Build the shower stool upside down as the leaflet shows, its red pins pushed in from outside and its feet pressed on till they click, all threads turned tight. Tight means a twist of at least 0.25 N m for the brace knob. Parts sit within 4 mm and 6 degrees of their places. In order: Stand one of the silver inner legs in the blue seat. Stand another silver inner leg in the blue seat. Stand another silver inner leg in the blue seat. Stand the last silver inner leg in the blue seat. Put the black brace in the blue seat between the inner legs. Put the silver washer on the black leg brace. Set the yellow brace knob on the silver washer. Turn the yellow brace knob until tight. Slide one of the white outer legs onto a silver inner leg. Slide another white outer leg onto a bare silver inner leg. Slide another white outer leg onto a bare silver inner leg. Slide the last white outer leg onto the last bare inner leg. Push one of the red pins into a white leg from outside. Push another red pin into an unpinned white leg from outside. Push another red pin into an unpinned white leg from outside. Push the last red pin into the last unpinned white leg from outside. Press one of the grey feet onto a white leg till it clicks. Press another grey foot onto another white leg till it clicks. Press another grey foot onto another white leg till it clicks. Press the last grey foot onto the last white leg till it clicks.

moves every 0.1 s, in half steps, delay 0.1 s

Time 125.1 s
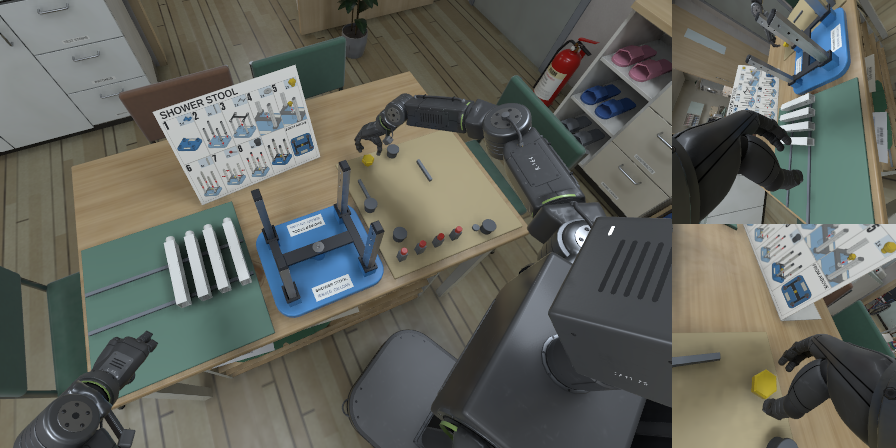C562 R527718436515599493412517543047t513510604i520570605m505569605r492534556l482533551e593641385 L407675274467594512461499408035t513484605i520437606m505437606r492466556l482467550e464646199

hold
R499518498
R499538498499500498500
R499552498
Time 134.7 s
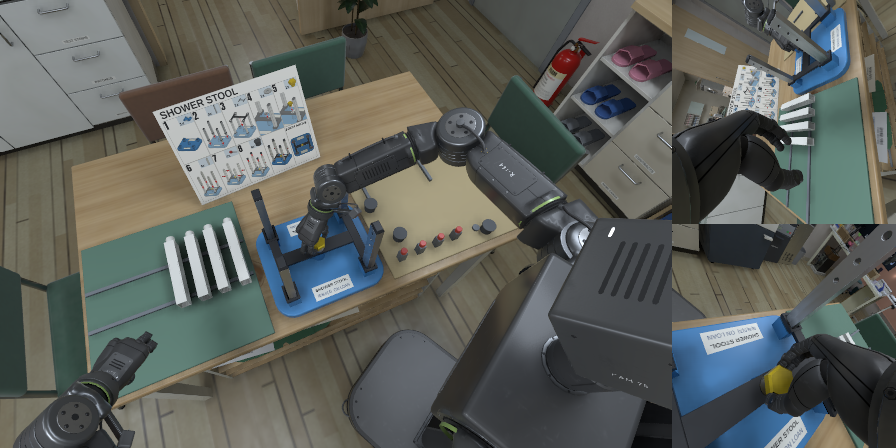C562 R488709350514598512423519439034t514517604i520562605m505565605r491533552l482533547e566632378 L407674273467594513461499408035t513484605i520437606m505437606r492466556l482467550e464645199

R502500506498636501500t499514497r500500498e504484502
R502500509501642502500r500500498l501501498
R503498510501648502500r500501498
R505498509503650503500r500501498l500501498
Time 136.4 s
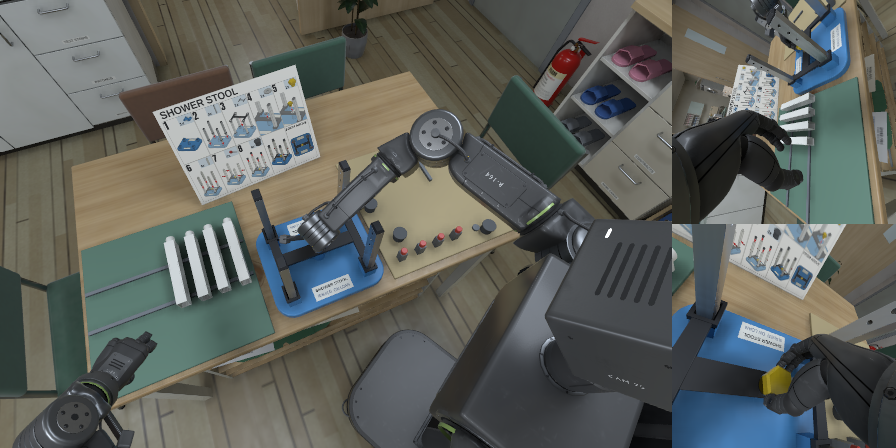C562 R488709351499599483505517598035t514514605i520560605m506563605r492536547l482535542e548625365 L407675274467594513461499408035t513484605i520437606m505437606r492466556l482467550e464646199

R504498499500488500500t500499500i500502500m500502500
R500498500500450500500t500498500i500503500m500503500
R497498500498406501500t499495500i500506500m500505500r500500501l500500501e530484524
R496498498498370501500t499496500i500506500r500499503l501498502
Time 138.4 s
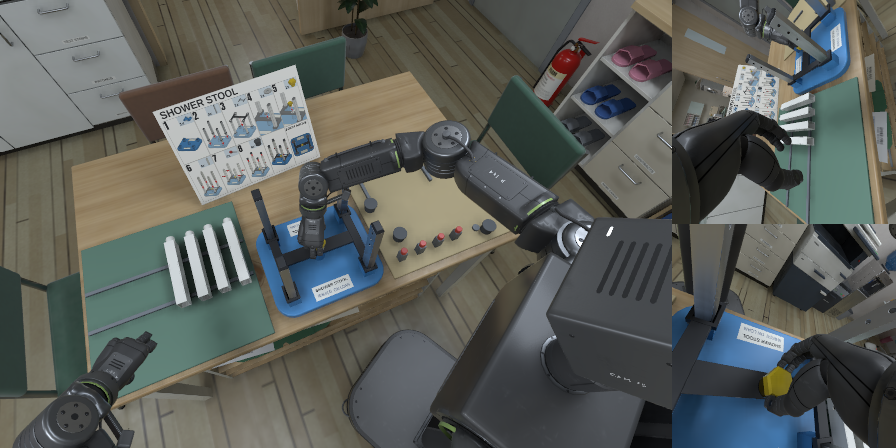C562 R488709350501599517493517402037t513513604i519562605m505564605r492534555l482533550e558642372 L407675274467594513461499408035t513484605i520437606m505437606r492466556l482467550e464646199

R500500503503562500500t501516497i500495499m500493498r500500497l500500498
R497500503502608499500t502518496i500493499m499492498l501500498e544476529
R497498503500636500500m499492498l501501498
R498498504498644501500t501517497i499492499m499490498r500500498l501501498
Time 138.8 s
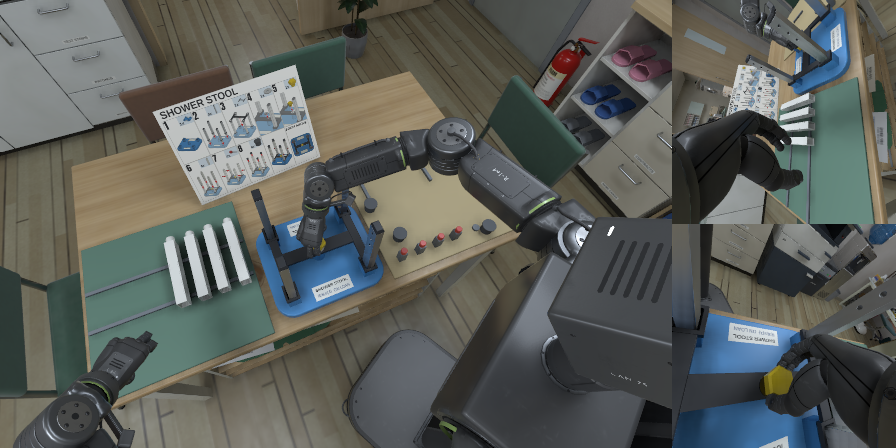C562 R488709350508598517456519412034t513517604i520561605m505564605r492534552l482533548e563638376 L407675274467594513461499408035t513484605i520437606m505437606r492466556l482467550e464646199

R498498504500640503500r500500498e516432510
R501500504498636501500r500500498l500500498e505450503
R501500504498636501500e504488502 Le498500504
R502500506498642501500t499516496r500500498l500500498
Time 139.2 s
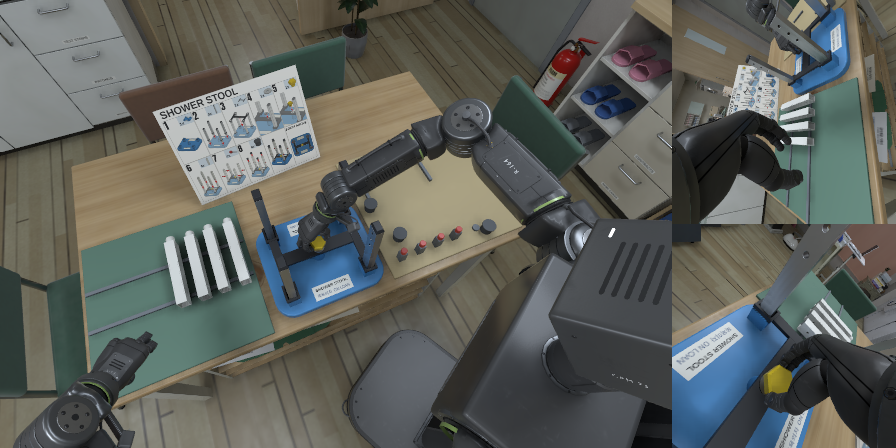C562 R488709350517598507408518465033t514517604i520561605m505564605r492534551l483534546e566630378 L407675273467594513461499408035t513484605i520437606m505437606r492466556l482467550e464646199

R504500507501648502500
R505500509501650502500e464516481
R506500508501650502500r499501499l500501499e443504469
R507500505500650500500e424470451 Le498500504
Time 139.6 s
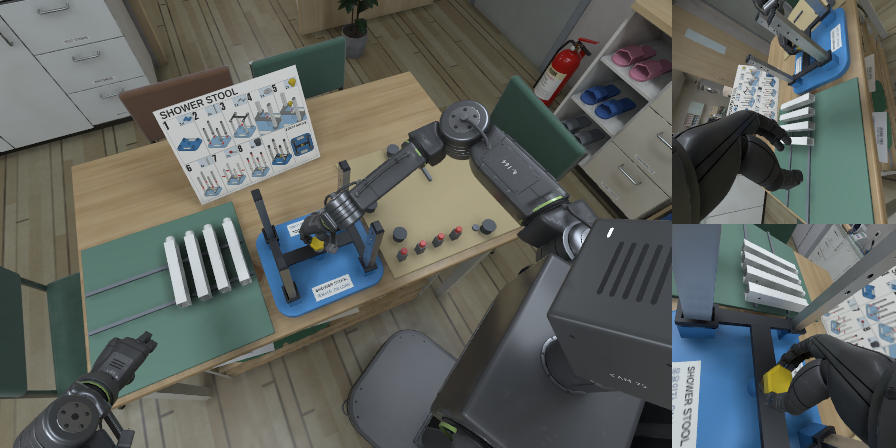C562 R488709351516598492413518546033t514517604i520561605m505564605r492534549l482534544e564633377 L407675274467594513461499408035t513484605i520437606m505437606r492466556l482467550e464646199

R508500504502650499500e406438430
R511500504502644499500t498514497i499494498m500493498r500501499e408436423
R510498502504604499500t499505499i500498499m500497499r501500500e437464443
R507498502502554499500t500501500i500501500m500501500r500499500e472486472
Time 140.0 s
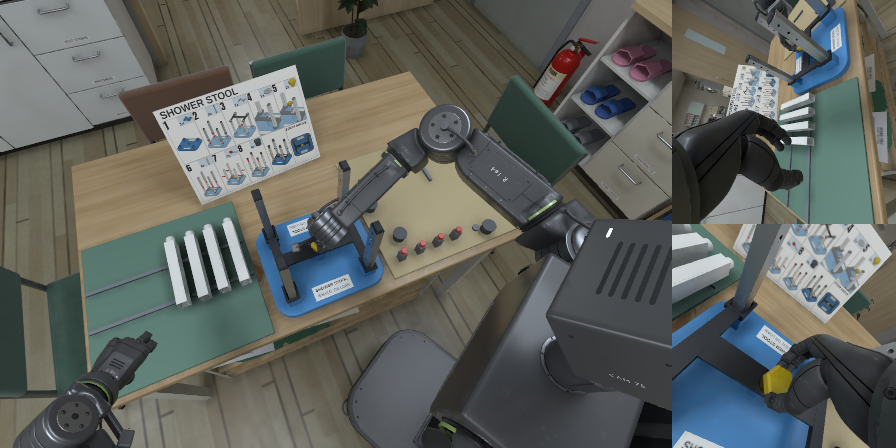C562 R488709351501598482490518598034t514516604i520561605m506563605r491535548l482535543e548624365 L407675274467594513461499408035t513484605i520437606m505437606r492466556l482467550e464646199

R507498502500514500500t500499500i500502500m500502500
R504498502500492500500t500499500i500503500m500502500
R500498500500450500500t499499500i500503500m500503500
R496498498500404500500t499496500i500506501m500505501r500500501l500499501e530486524
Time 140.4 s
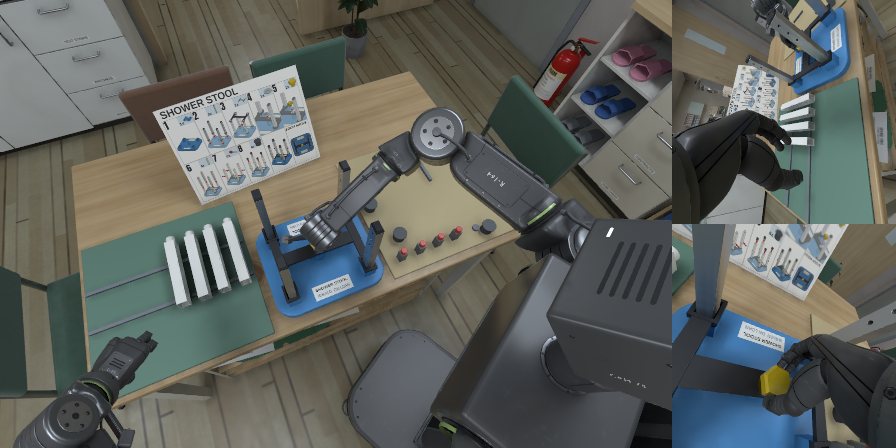C562 R489709352500599483500517599039t515513605i520563605m506565605r492534548l482535543e548623364 L407674274467594512461499408035t513484605i520437606m505437606r492466556l482467550e464646199

R497498497498370501500t499495500i500506501r500500502l500498502e551498543
R499498496498354501500t499497500i500504500m500502500r500501504l501498503
R501496494498350501500r500500504l500499504e569514552
R501498494498350501500r500500502l500500504
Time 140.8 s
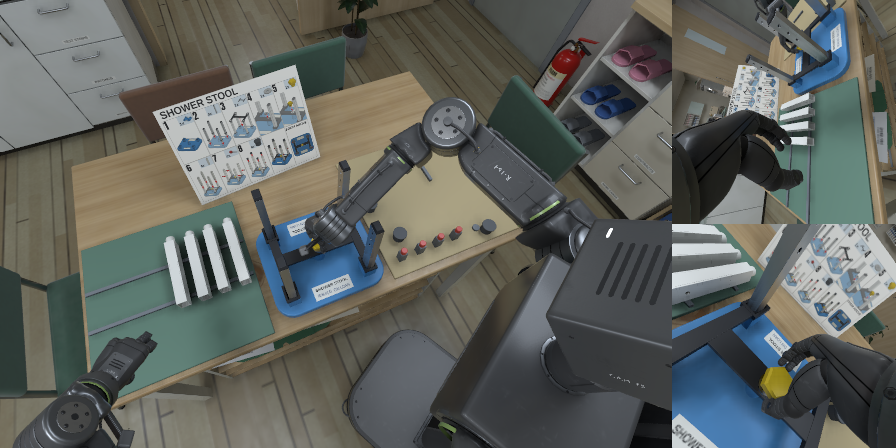C562 R488709351512598487434517573048t513509605i520569605m506569605r492534551l482533546e557622372 L407675274467594513461499408035t513484605i520437606m505437606r492466556l482467550e464646199

R501498494500358503500r500500502
R500498497500366503500r500500502
R500496497498372504500l501500501e524526517
R500496497498374504500r500500502e522558518
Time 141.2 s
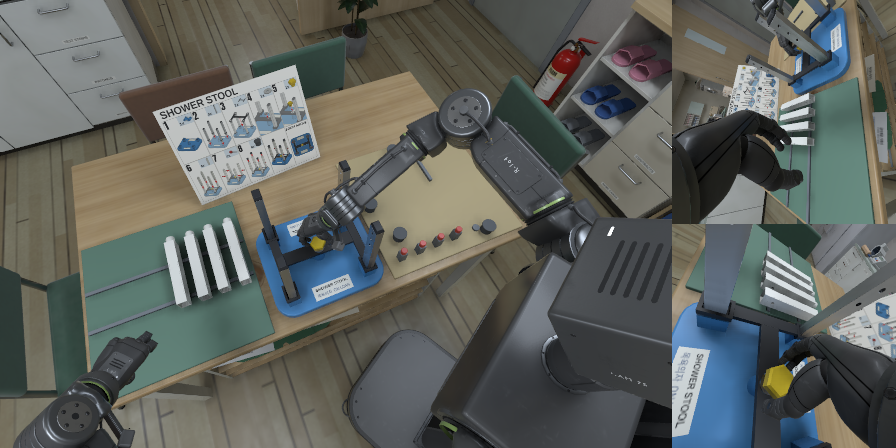C562 R488709351519598501402519500048t513509605i520569605m506569605r492534554l482533549e563623376 L407675274467594513461499408035t513484605i520437606m505437606r492466556l482467550e464646199

R502498496497374503500
R505498496497366503500
R507500496497358503500t499503500i500497500m500497500
R507498496497352503500t499509500i500495500m500495500
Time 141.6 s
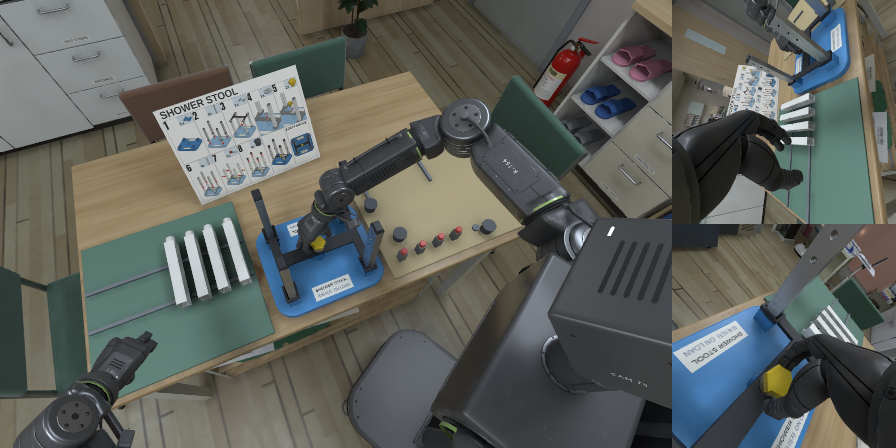C562 R488709351513598513429519432048t513509605i520569605m506569605r492534555l482533550e564636377 L407675274467594512461499408035t513484605i520437606m505437606r492466556l482467550e464646199

R507498496498362501500t500506500i500495500e447540463
R505498496498408501500t500504500i500495500m500495500e455518470
Rt500499500i500495500m499500500
R504500499500490500500t499502499i499500500m500499500
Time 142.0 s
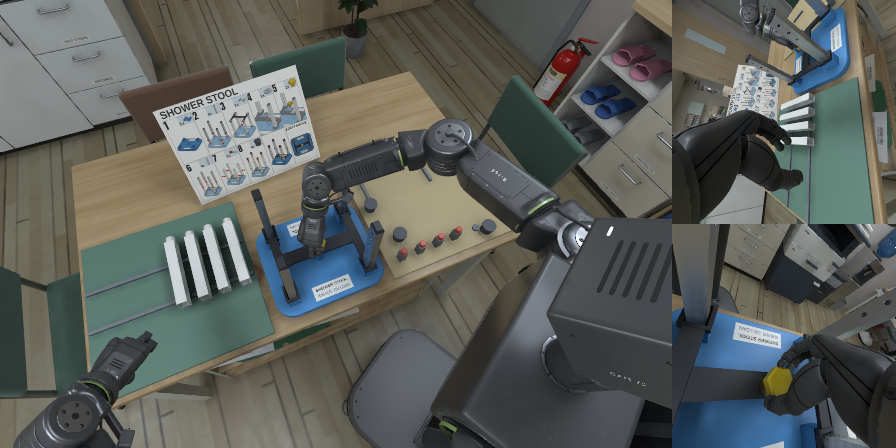C562 R488709350501599517491517402038t514513605i520563605m505564605r492534555l482533550e558641373 L407675274467594512461499408035t513484605i520437606m505437606r492466556l482467550e464646199

R503500500502514499500t499511498i499498499m500498499r500500499l500500499
R501500502502558499500t500517497i499495499m500493498r500500497l500500498
R498500501502602499500t501519496i500493499m500491498e540478527
R498500501501634502500l501500498
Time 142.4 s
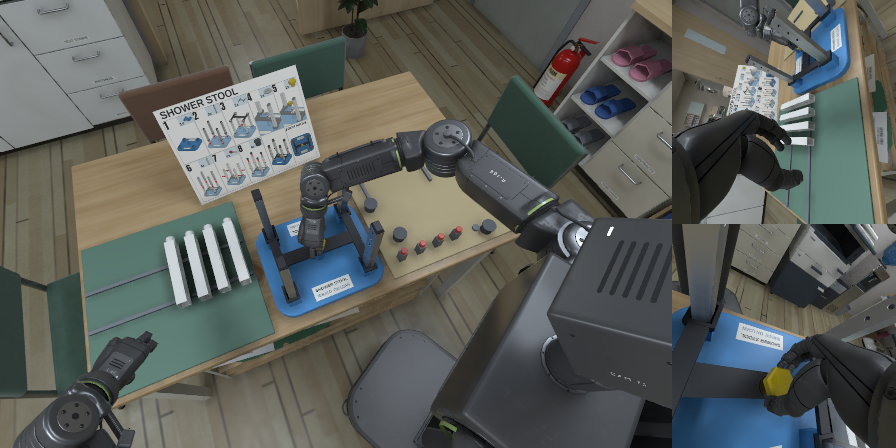C562 R488709350505598517475518405035t512515604i520561605m505564605r492534553l482533549e561640375 L407675274467594513461499408035t513484605i520437606m505437606r492466556l482467550e464646199

R497500503500644503500t502519496i499492499m500491498r500500498l501500498
R498498504500642503500r500500498e515426509
R498500504498636501500r500500498l500500498e503438500
R501500504498636501500e504482502
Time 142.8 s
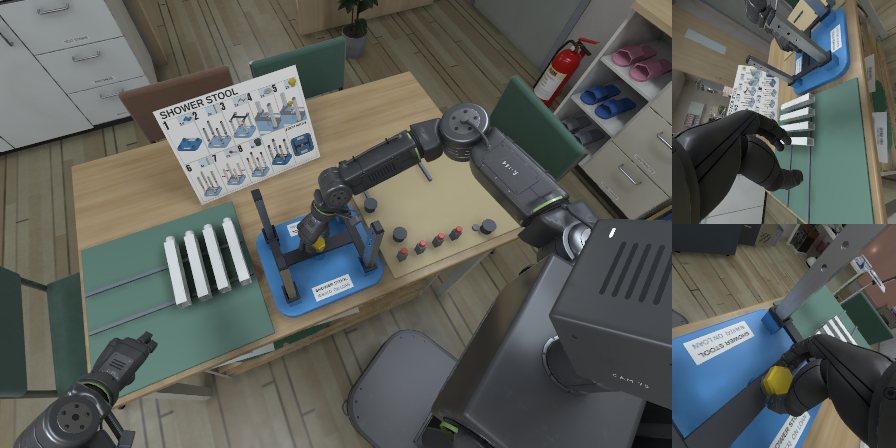C562 R488709350515598510413518455034t514516604i520561605m505563605r492534551l483533546e565629377 L407674273467594513461499408035t513484605i520437606m505437606r492466556l482467550e463646199

R502500506498642501500t501518496r500500498l500500498
R502500509500648503500
R503500510501650502500
R505500509501650502500i498491498r500501499l500501499e449514472
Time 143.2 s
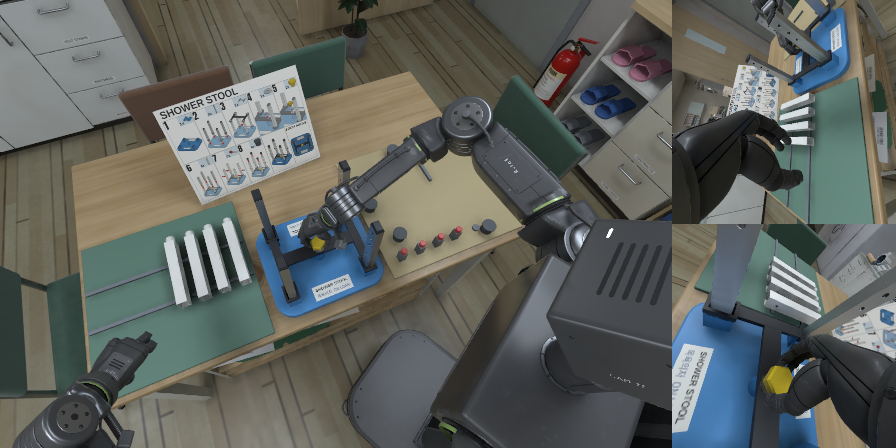C562 R488709350516598494408518534034t514516604i520561605m505563605r492534549l482533544e564632377 L407675274467594513461499408035t513484605i520437606m505437606r492466556l482467550e463646199

R506500508502650499500e428480453 Le500500503
R509500505502650499500e409444433
R509500505502646499500e413448429
R509498505502610499500r499501499l500501499e441470447
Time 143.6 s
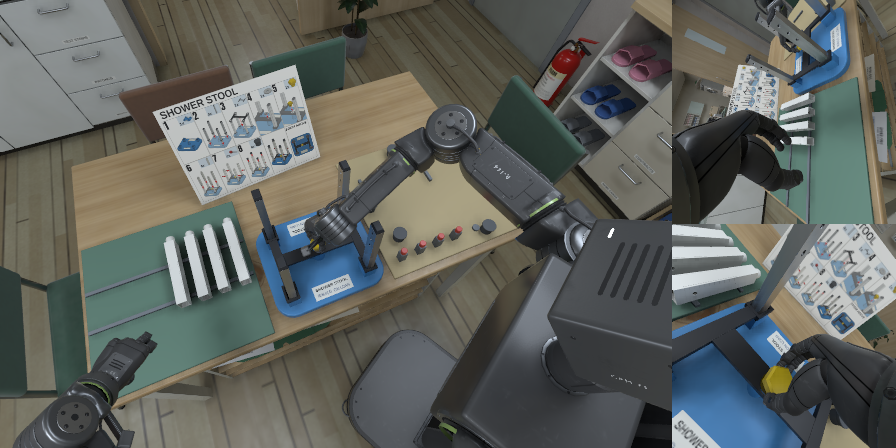C562 R488709351505598483468518593033t515516604i520561605m505562605r492534548l482534544e551626368 L407675274467594512461499408035t513484605i520437606m505437606r492466556l482467550e464646199

R508500504502562499500
hold
R507500502
hold
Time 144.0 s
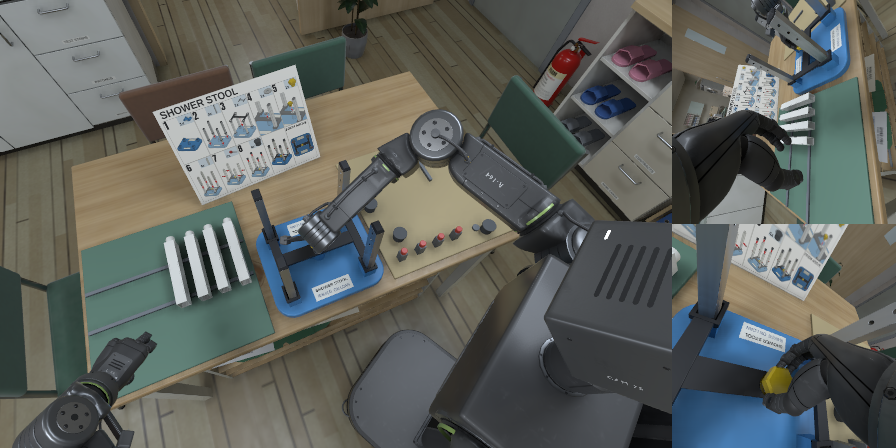C562 R488709351499599483505517598033t515514605i520560605m505561605r491535547l482535543e547625364 L407675274467594513461499408035t513484605i520437606m505437606r492466556l482467550e463646199

Rt498517497i499494499m500495499r500501499
R507500502500498500500t499507499i500498499m500498499
R507498502500496500500t500499500i500501500m500501500r500499500
R507498502499494498500t500499500r500499501
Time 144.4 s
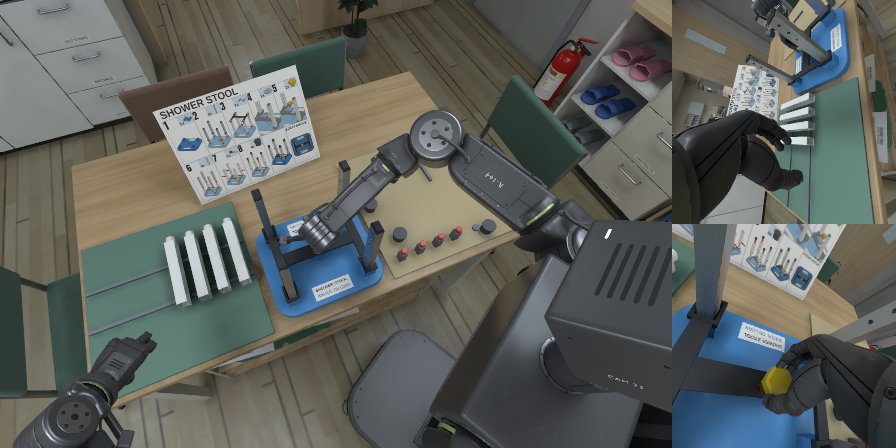C562 R488709351499599484505516599035t516513605i520560605m505561605r491536547l482535543e547625364 L407675274467594513461499408035t513484605i520437606m505437606r492466556l482467550e464646199

R506498501497490500500t499499500i500502500m500502500
R502498499497456500500t499500500i500503500m500503500
R499498498498408501500t498498500i500505500m500505500e530482524
R497498497500372500500t497497499i500507500m500506500r500500503l500499501
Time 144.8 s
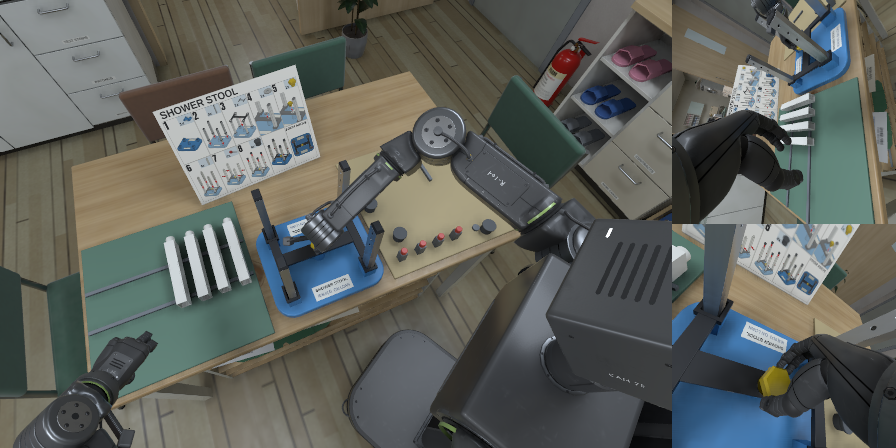C562 R488709352502599483491517598041t516510605i520563605m505564605r491535548l482535543e548624365 L407675274467594513461499408035t513484605i520437606m505437606r492466556l482467550e464646199

R499498496500354500500t497498499r500499503l500498505e558498546
R499498496500350500500t498500500r500498504l500499503
R501498494498350501500r500499505e562518545
R501498494498356501500l501500501
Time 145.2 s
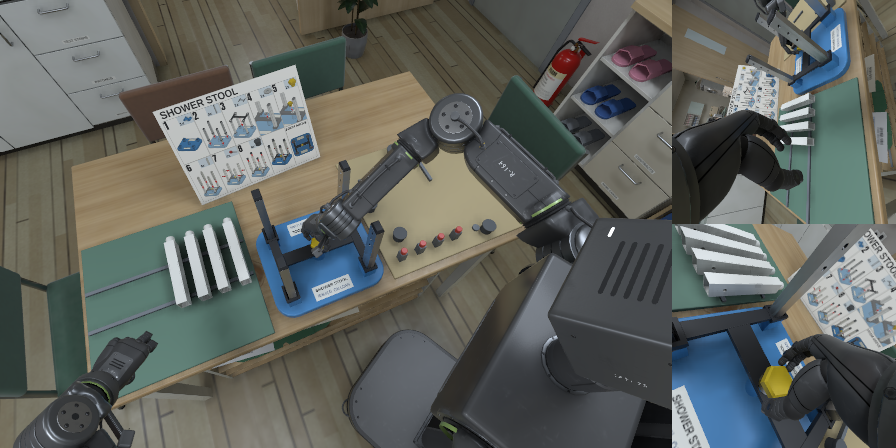C562 R488709351515598491421518558048t513508604i520569605m505569605r491533552l481533546e557623372 L407675274467594513461499408035t513484605i520437606m505437606r492466556l482467550e464646199

R501498494497362503500r500501503
R499498496498368504500t499500500m500501501l500500501e524526517
R499496496498372504500l500500501e525560518
R503496497498372504500l500500501
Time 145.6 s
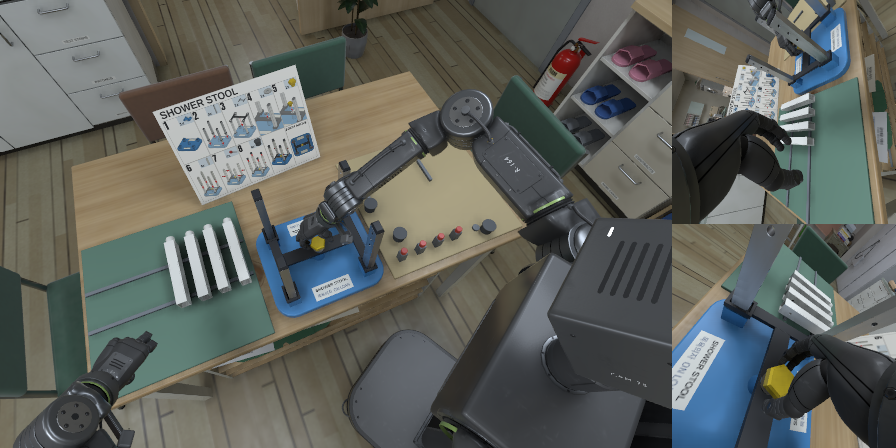C562 R488709350518598506405519473048t513509605i520569605m505570605r492534555l482533547e564627377 L407675274467594513461499408035t513484605i520437606m505437606r492466556l482467550e464645199

R506498498497366503500l500500501
R507498496496358501500t500503500i500496501m500496500l500500502
R506500495497352500500t500509500i500495501m500494500e451556468
R506498495496362501500t500505500i500495500e443538462
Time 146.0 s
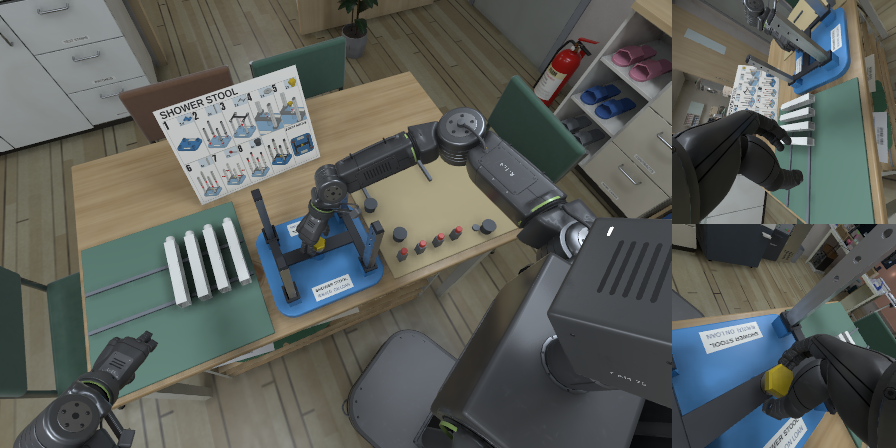C562 R488709351508598517455518412042t513512605i520567606m505567606r492534555l482533549e563640376 L407675274467594512461499408035t513484605i520437606m505437606r492466556l482467550e464646199

R505498496498406501500t500504500i500499500m500494500
R503498497498456501500t500504500m500495500
R503500500500490500500t499505499i499497500m500498499
R503500500500514500500t499513498i499492499m500496498r500500498l501500498
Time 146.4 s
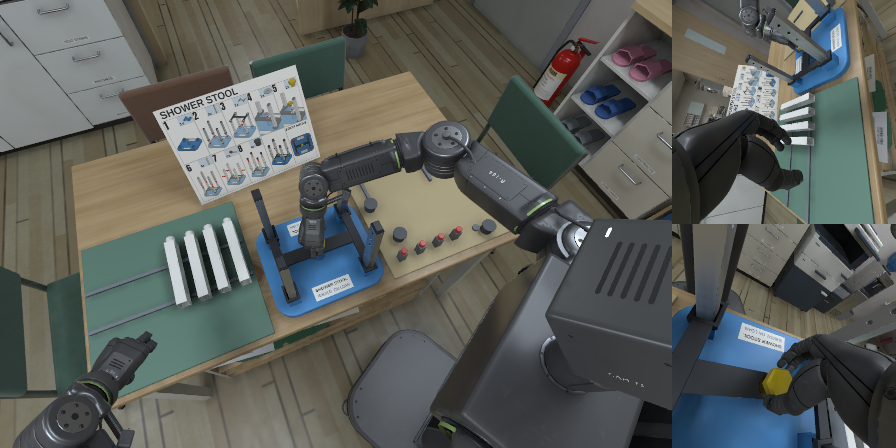C562 R488709350501599517493517402037t514514605i520564606m505563606r492534555l482533550e558642373 L407675274467594513461499408035t513484605i520437606m505437606r492466556l482467550e464646199

R500500500502558499500t499514498m500495498
R498500501503604500500t499510498i500496499m500496499r500500497e541478528
R497500503501634502500t501512498m500495499l501500498
R498500504500644503500t501513497i499495499m500494498r500500498e536440525
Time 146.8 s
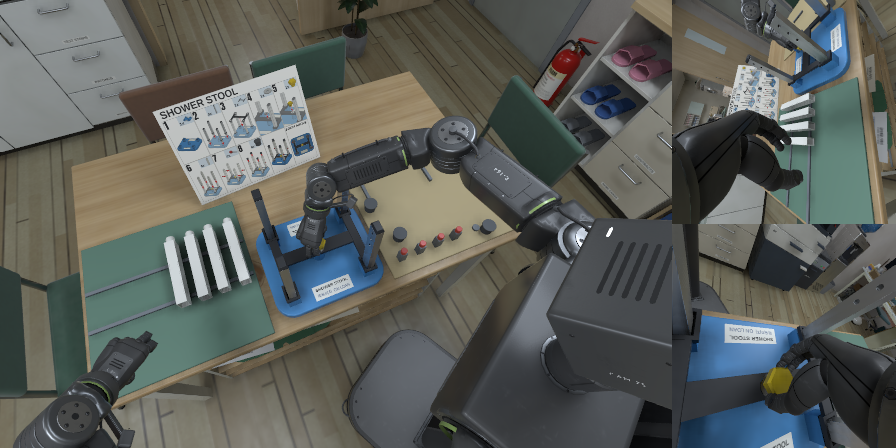C562 R488709350510598516448519417033t513517604i520561605m505563605r492534553l482533547e563639376 L407675274467594513461499408035t513484605i520437606m505437606r492466556l482467550e464646199

R497500505498642501500t501514497i499494499m500492498r500500498l500500498
R499500506498636501500t501516496i499492498r500500498l500500498e505448503
R499500506498636501500r500500498e511498507
R501500507500640503500m499492498r500500498l500500498
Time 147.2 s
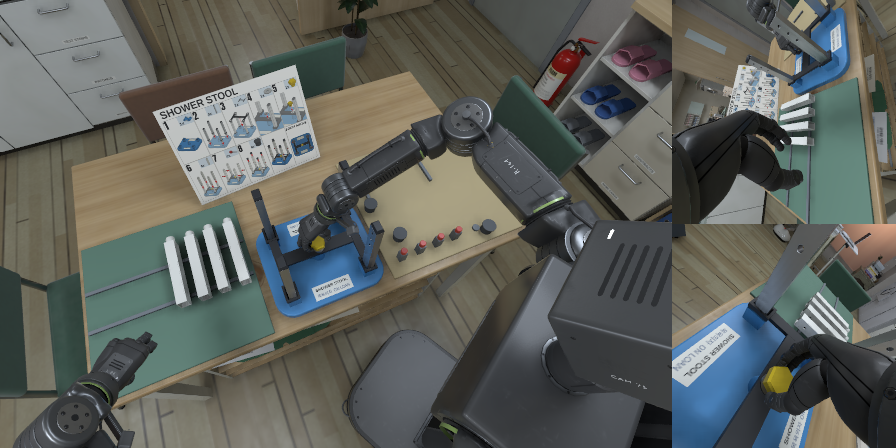C562 R488710350518598504404519481032t514517604i521561605m506563605r492534550l482533545e566630378 L407675273467594513461499408035t513484605i520437606m505437606r492466556l482467550e464646199

R502500509500648503500m499491498r500500498e485522491 Le500504503
R505498509501650502500e462512479
R505500509501650502500e443502469
R508500506503650500500e425472453 Le500502503
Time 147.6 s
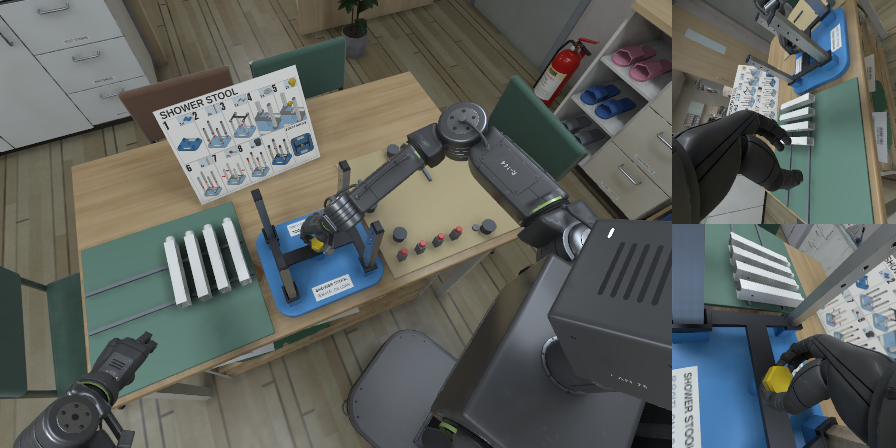C562 R488710350514598488424518562032t516517604i521561605m505562605r492534549l482533544e562633376 L407675273467594513461499408035t513484605i520437606m505437606r492466556l482467550e464646199

R509500505502650499500t498515496i498492499m500493498r500501499l500501499e409440433
R509498505502646499500t498514497i498494499m500495498l500501500e408434423
R508498504502608499500t499506499i499497499m500498499e436458441
Rt500501500i500501500m500501500r500499501l500499501
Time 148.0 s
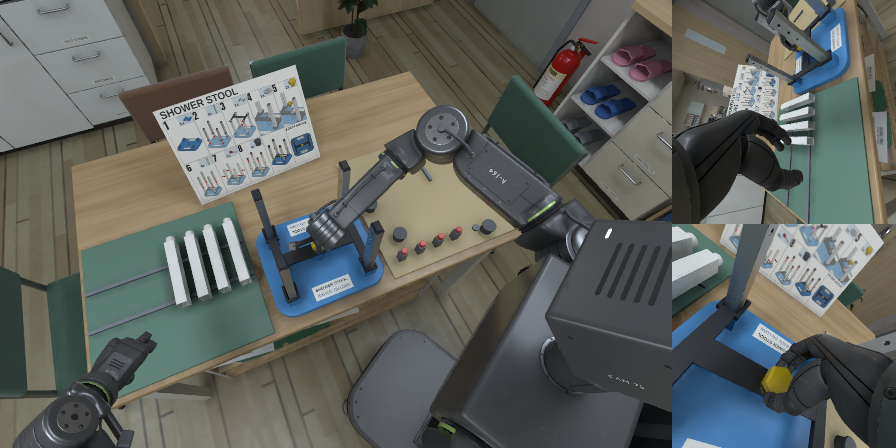C562 R488710351502598482488518598032t516516604i521561605m505561605r492534548l482534543e551626368 L407675273467594513461499408035t513484605i520437606m505437606r492466556l482467550e464646199

R507498502502518499500t500499500i500502500m500502500l500499500
R507498502500496500500t500499500i500502500m500502500
R503498500500456500500t499500500i500503500m500503500
R499498498500408500500t498498500i500505500m500505500e529480523
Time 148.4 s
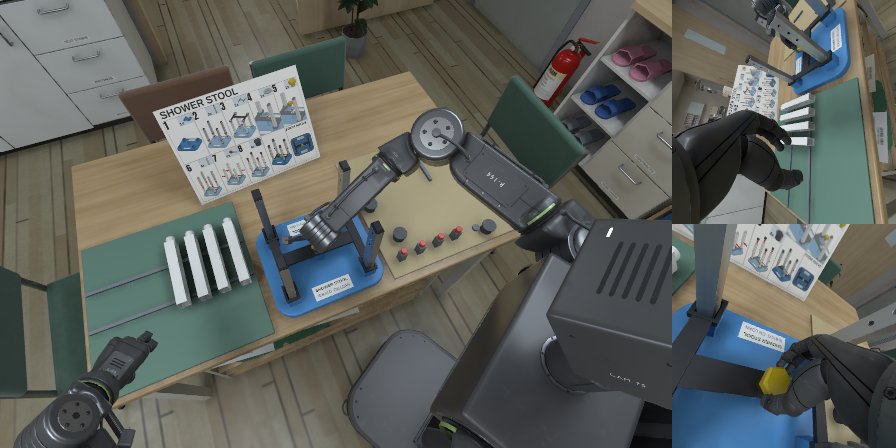C562 R488710352500599484497516599039t517512605i521563605m505564605r492533549l482533543e548623364 L407675274467594513461499408035t513484605i520437606m505437606r492466556l482467550e464646199

R497498497497370500500t496496500i500506501m500506501r500500503l501499502e550494542
R499498496497354500500t495496500l501499504
R499498496498350501500i499502500l500500503e571522555
R501498494498350501500t498500500i499501500r500501503l500500502
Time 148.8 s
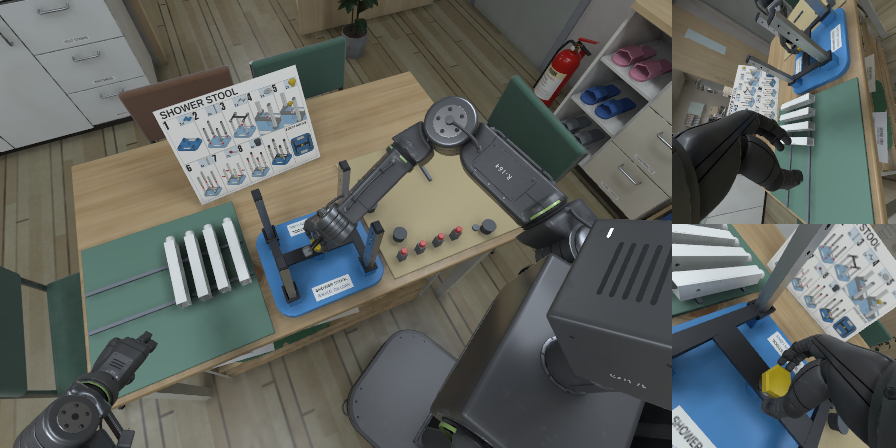C562 R488710351514598488428518567049t513508605i521569605m505569606r492533552l482532547e557622372 L407675274467594513461499408035t513484605i520437606m505437606r492466556l482467550e464646199

R501498494500356503500t500501500r500501503l500500501
R501496494498364504500t500501500l500500501
R501496494498370504500r500500502l500500501
R501496494498376504500l500500501e521550516
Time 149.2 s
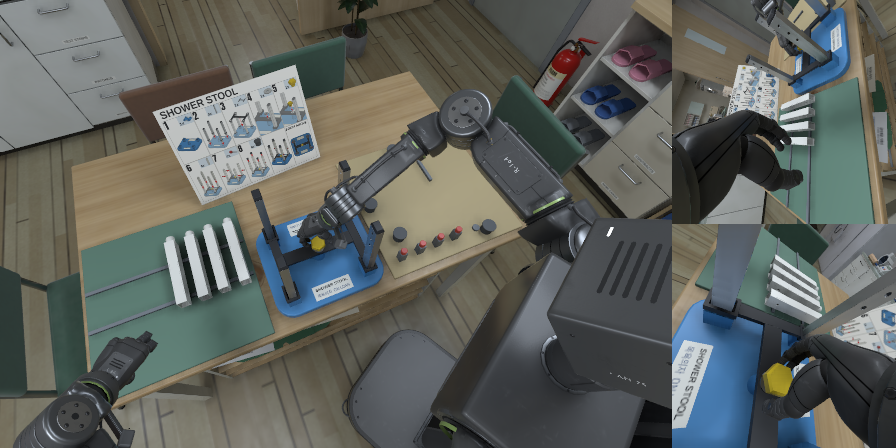C562 R488710351519598500402519502049t513509605i520570605m505570606r492534554l482532548e562624375 L407675274467594513461499408035t513484605i520437606m505437606r492466556l482467550e464646199

R502496496497378503500l501500501e527590517
R503498497497370503500l501500501
R506498498496362501500t500502500i500498500m500497500l500500502
R505498496497354503500t500507500i500492500m500495500e456556471
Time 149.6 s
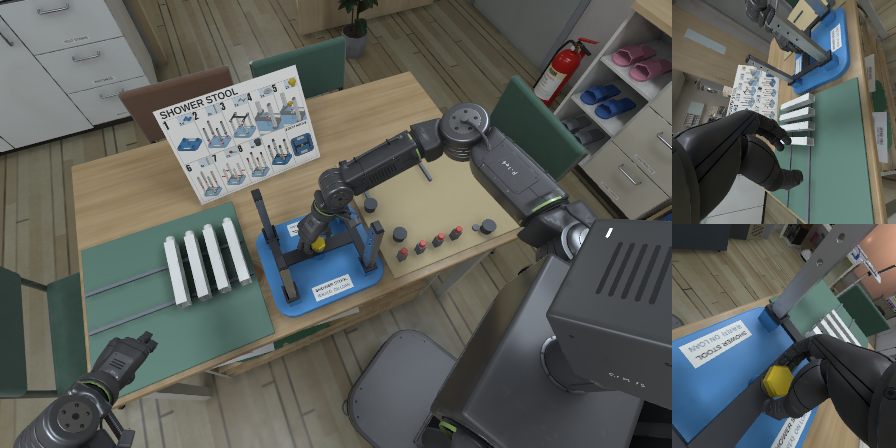C562 R488710351513598514434519427048t513509605i520569605m505569606r492534555l482532549e565638377 L407675274467594512461499408035t513484605i520437606m505437606r492466556l482467550e463646199

R506498495497356503500t500510500i500493500m500495500
R505498496497396503500t500504500i500495500m500500499
Rt500504500i500499500m500502500
R503500500500486500500t500503499i500498499m500497499
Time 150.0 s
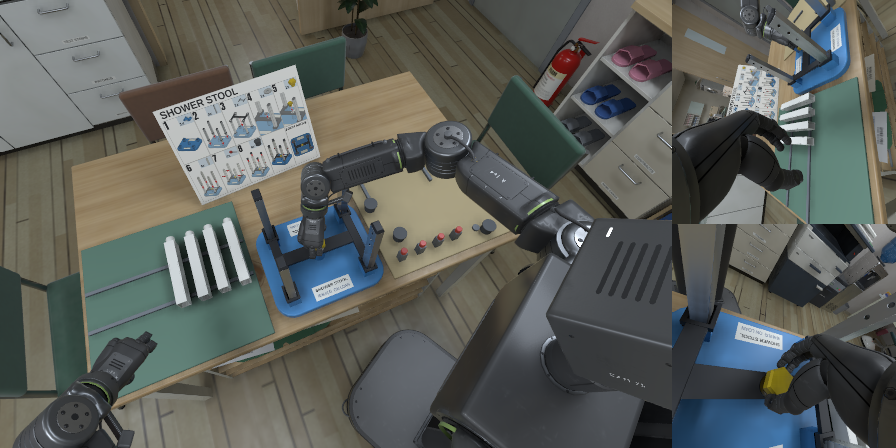C562 R488709350501599517493517402038t514515605i520563606m505567605r492534555l482532550e558643373 L407675274467594513461499408035t513484605i520437606m505437606r492466556l482467550e464646199

R503500500502508499500t500511498i499495499m500493499r500500498l500501498
R500502500503548500500t500517496i499492499m500490498l501500498
R498500501503596500500t500517496i499492499m500492498r500500497l501500498e537480526
R497500503501630502500t501518495i499491498m500492498l501500498
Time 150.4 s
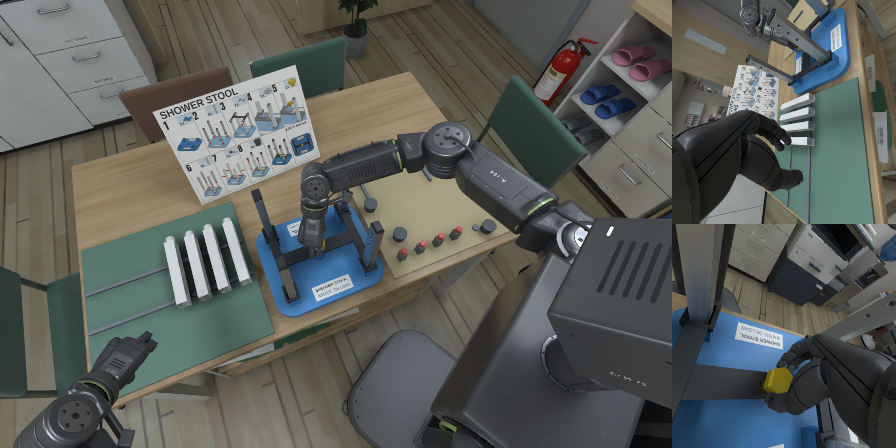C562 R488710350506598518470518406032t514517604i520562605m505562604r492534553l482533548e561642374 L407675274467594513461499408035t513484605i520437606m505437606r492466556l482467550e464646199

R498498504498644501500r500500498e537446526
R497500505498642501500t500517496r500500498l500500498
R499500506498636501500r500500498l500500498e512448508
R501500507500634503500
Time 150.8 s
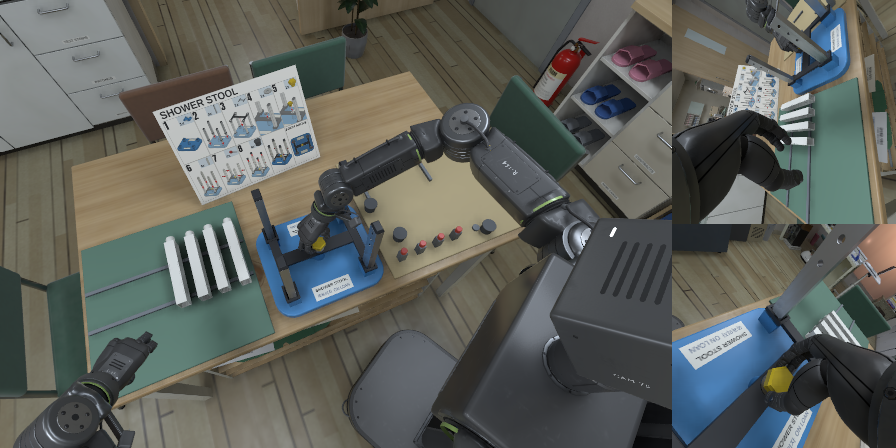C562 R488710350517598508411518459031t514518604i521562605m505562605r492534551l482533546e566632378 L407675273467594513461499408035t513484605i520437606m505437606r492466556l482467550e464646199

R502500509500636503500r499500498l500501498
R502500509501642502500
R503500510501646502500
R505500509503648500500i498490498r500501498l500501499e453514474
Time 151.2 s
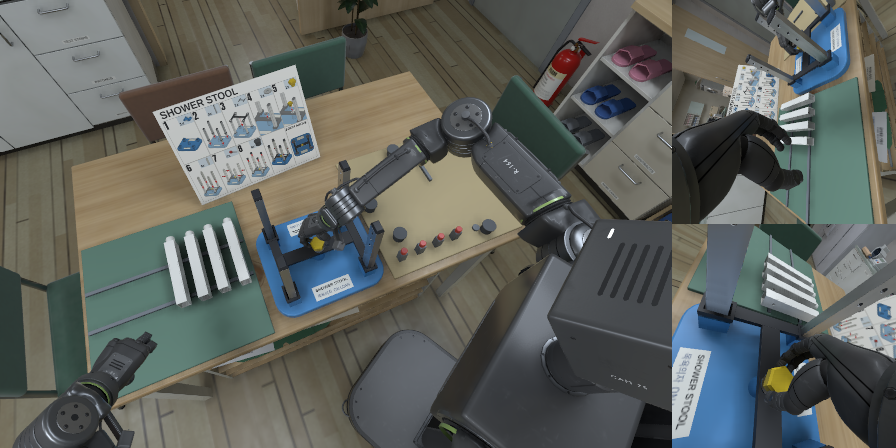C562 R488710350516598493409518538031t515518604i521562605m506562605r491534549l482534544e564632377 L407675273467594513461499408035t513484605i520437606m505437606r492466556l482467550e464646199

R508500509503650500500e437496461 Le497500505
R509500505502650499500e416462442
R511500507502650499500e410444429
R511500504502624499500e427454436
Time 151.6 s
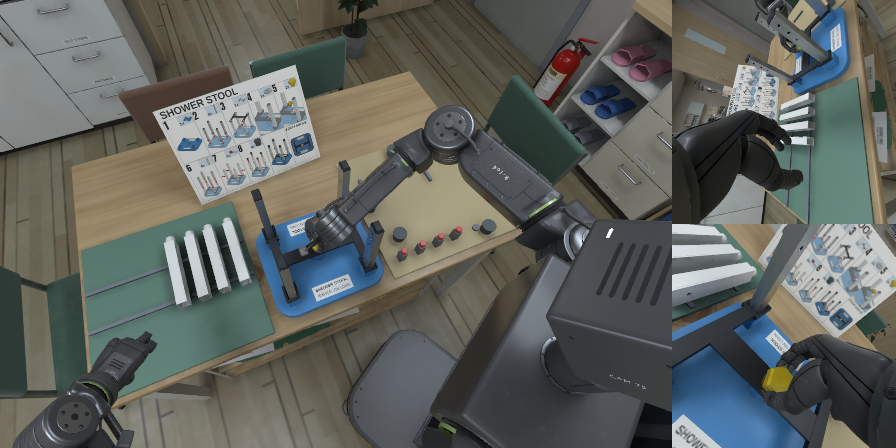C562 R488710351504598482472518594031t516518604i521562605m506561604r492535547l482535543e552628369 L407675274467594512461499408035t513484605i520437606m505437606r492466556l482467550e463646199

R511498504503576497500e455476457
hold
Rt497518496r500501499l500501499
hold
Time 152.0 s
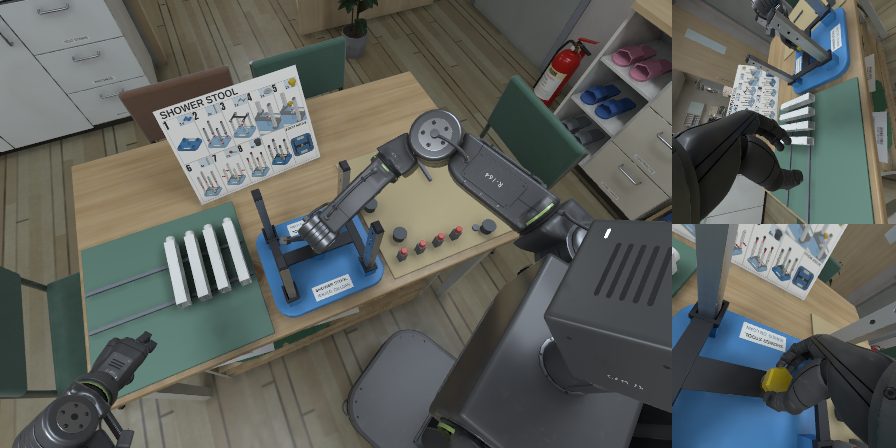C562 R488710351499599483505517598031t516517605i520561605m505560604r492535547l482535543e547624364 L407675274467594512461499408035t513484605i520437606m505437606r492466556l482467550e464646199

hold
R508500501500498500500t498510498i499496499m500497499
R507500502500496500500t500501500i500501500m500501500r500499501l500499501
R507498502499494498500t500499500
R506498501499486498500t500499500i500502500m500502500
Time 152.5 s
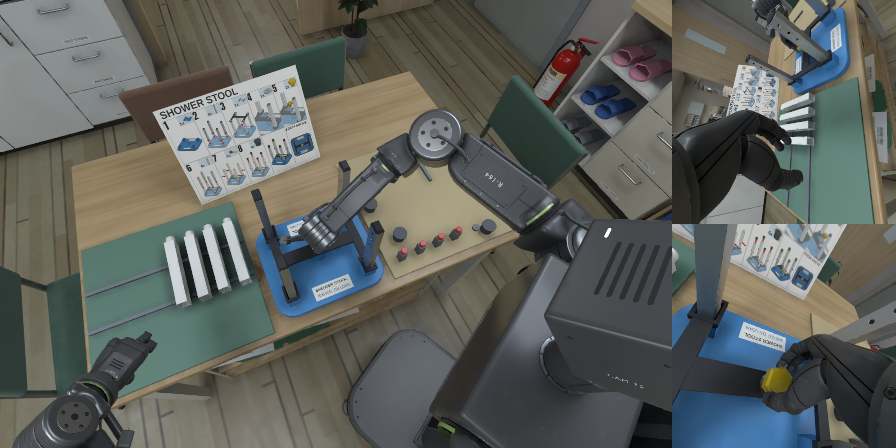C562 R488710351499599483504517599034t517515605i521562605m506561604r492535547l481535543e547624364 L407675274467594513461499408035t513484605i520437606m505437606r492466556l482467550e464646199

R503498500499446498500t499499500i500502500m500503500
R500498500500400500500t498498500i500503500m500503500e532484526
R499498498500366500500t496494499i500506500m500506500r500500502l501499502e554492544
R499498496498352501500t495495499i499505500m500506500r500499505l501498503
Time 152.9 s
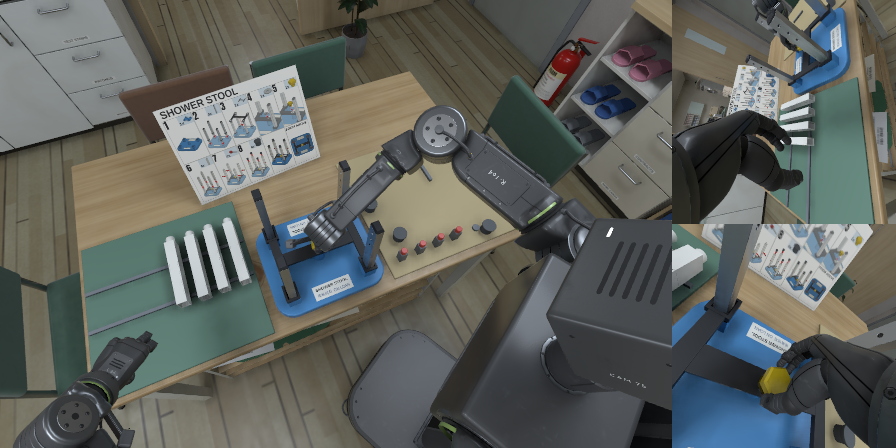C562 R488710351505599484469517594041t518511605i521565605m506564604r492534548l481535544e552622368 L407675274467594513461499408035t513484605i520437606m505437606r492466556l482467550e464646199

R501498494498350501500t495497499e566512549
R501498494498350501500t498500500l500499504e560516541
R502498496500358503500r500500502
R500498497500366503500m500500501r500500502
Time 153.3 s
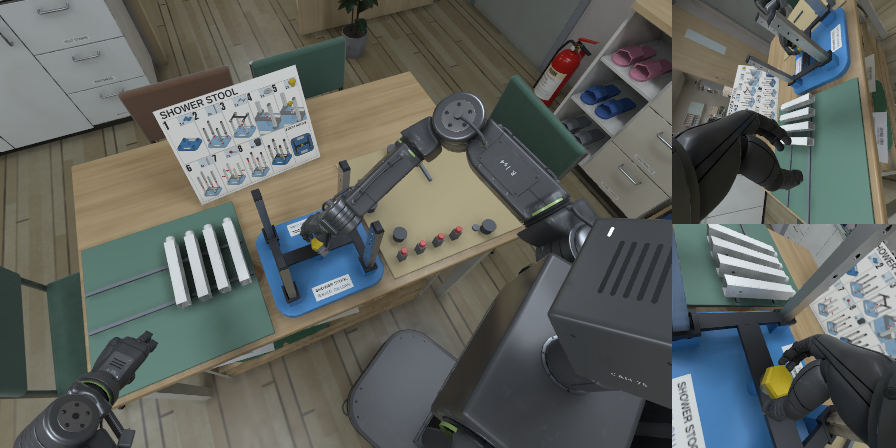C562 R488710351517598494409519536049t513508604i520569605m506569604r492533553l482532548e562624375 L407675274467594513461499408035t513484605i520437606m505437606r492466556l482467550e464646199

R500496497500372503500
R500496497500374503500r500500502l501500501e520554515
R502496496498372504500
R505498496497364503500
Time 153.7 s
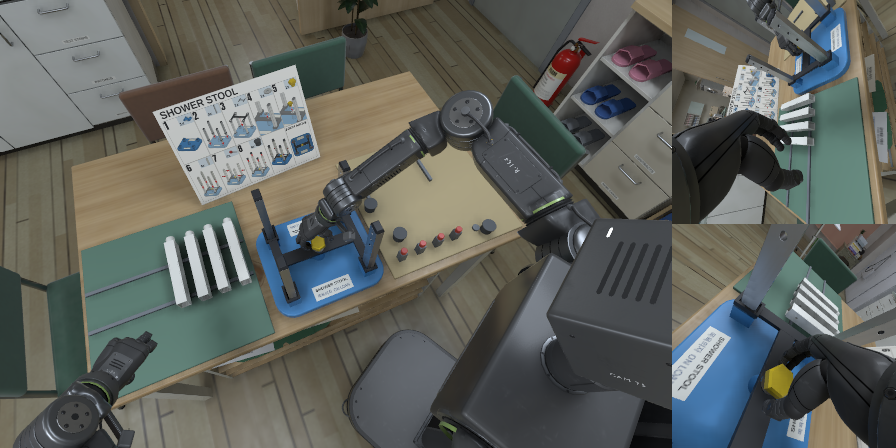C562 R488710350517598508409519463048t513509604i520569605m506569605r492533555l482532550e565630377 L407675274467594513461499408035t513484605i520437606m505437606r492466556l482467550e463646199

R506498498496356501500t500504500i500496500m500496500
R507500496496352501500t500506500i500495500m500495500e451556468
R506500495496366501500i500495500m500495500
R505498496498412501500t500504500i500495500m500500499
